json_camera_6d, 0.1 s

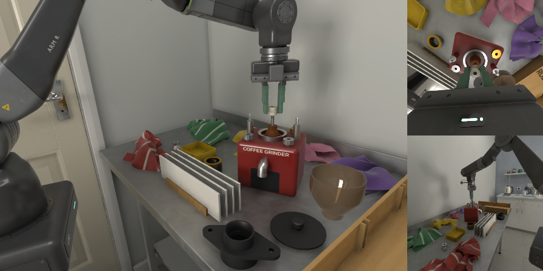R 181 -71 662, 7 94 35, 99 -2 -13, 25. Base. Camera 396, -7 -93 -35
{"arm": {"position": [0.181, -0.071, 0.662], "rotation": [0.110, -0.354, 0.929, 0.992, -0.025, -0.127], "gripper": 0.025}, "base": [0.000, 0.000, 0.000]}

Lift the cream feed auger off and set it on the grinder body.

{"arm": {"position": [0.175, -0.093, 0.665], "rotation": [0.110, -0.353, 0.929, 0.992, -0.024, -0.127], "gripper": 0.017}, "base": [0.000, 0.000, 0.000]}
